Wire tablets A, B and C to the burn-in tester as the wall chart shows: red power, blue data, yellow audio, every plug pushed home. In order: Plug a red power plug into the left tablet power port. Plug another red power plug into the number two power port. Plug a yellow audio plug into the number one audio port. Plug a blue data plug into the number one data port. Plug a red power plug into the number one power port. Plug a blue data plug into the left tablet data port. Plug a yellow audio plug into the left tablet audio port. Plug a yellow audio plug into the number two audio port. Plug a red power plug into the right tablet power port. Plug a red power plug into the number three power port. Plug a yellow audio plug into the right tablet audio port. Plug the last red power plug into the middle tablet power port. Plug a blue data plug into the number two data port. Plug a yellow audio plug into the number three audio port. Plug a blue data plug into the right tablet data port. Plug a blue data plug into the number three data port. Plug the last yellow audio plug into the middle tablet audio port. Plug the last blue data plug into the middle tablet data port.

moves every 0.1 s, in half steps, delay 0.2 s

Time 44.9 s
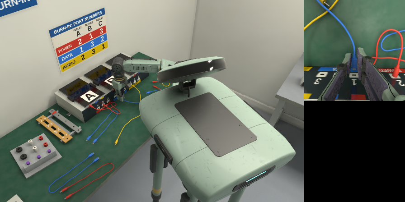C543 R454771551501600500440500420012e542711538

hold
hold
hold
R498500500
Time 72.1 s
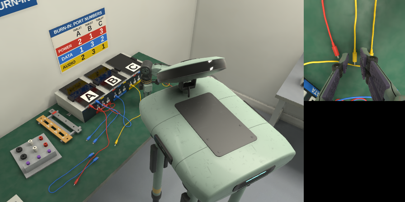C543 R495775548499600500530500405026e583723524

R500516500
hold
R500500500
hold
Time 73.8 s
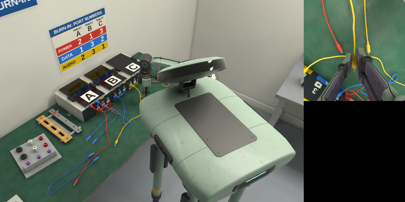C543 R493756547500600500508500400011e578710524

R404478456500542500500
R400494454498542502500e415486533
R400500452498542502500e409500536
R402502454500542500500e405510534
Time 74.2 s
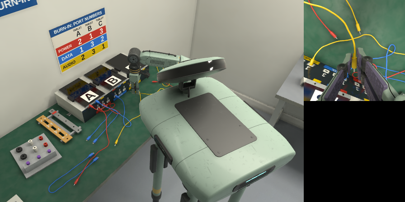C543 R475748538501600501476501403011e560700529

R406502458500540500500e408500522
R406504462500538502500e407504518
R418516477500526502500e417524519
R427528494500512502500e427528516
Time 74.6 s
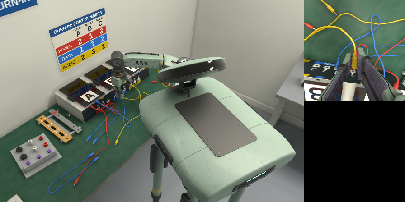C543 R453748529501600500448500415011e539701535

R443532511500504502500
R462524519
R483514515
R497504508
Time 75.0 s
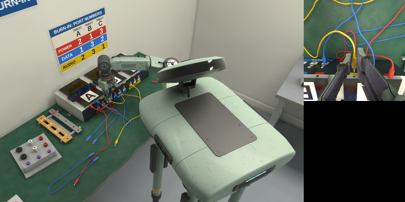C543 R439753528501600500440500420011e527706537

hold
R500500500
hold
R498502502
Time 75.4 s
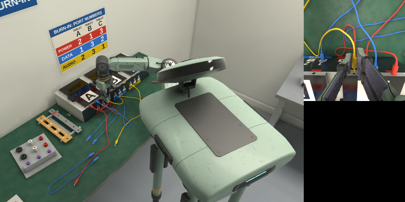C543 R437754529500600500440500420011e526706537

R496502504
R494500505
R494500505
R493500507
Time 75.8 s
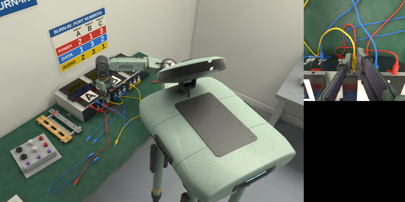C543 R437755530500600500440500420011e526706537

R493500507
R491500507
R491502507
R491502509
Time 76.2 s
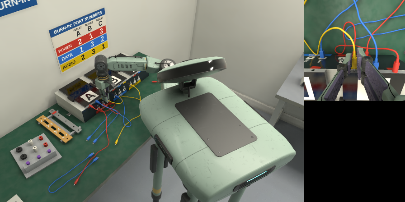C543 R435755531500600500440500420011e524707537

R491502507
R489502509
R487502509
R485502511
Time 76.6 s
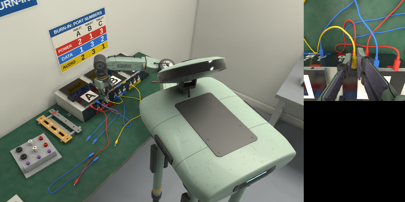C543 R434754532501600499440500420010e523707537

R487502511
hold
hold
R494502505
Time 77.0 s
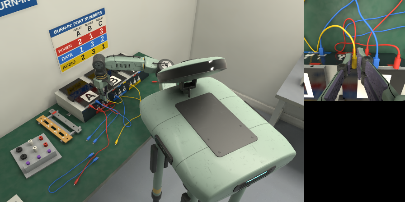C543 R433754533502600499440500420010e521707537

R500502500502502504516
R502502500
hold
hold
R504494500500498500500
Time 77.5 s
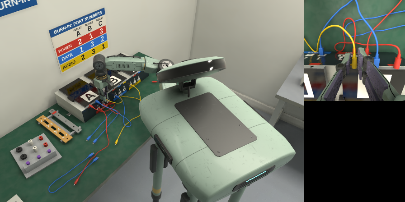C543 R433755533500600500440500420022e523707538

R520472498500492500500e518482494
R542450496500482500500e538476493
R568458498500452500500e560496499
R584484501500424500500e577522505
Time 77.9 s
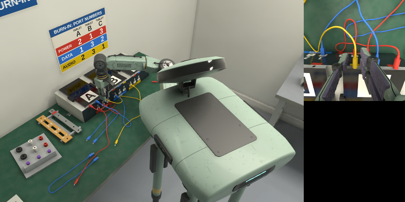C543 R437751532500600500444500417027e527704537

R593498504500412500500e585532505
R597500504500408500500e592512492
R597500504500408500500e595502482
R595500502500408498500e592504478
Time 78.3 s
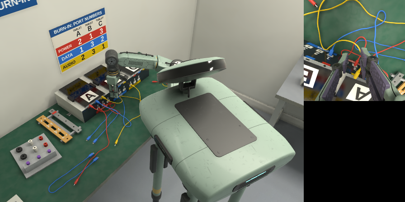C543 R455747533499600501496501400027e546708537

R597500504498408498500e594502470
R597502504498408498500e595496460
R595510504500408500500e591508458
R591520502500408500500e585514457
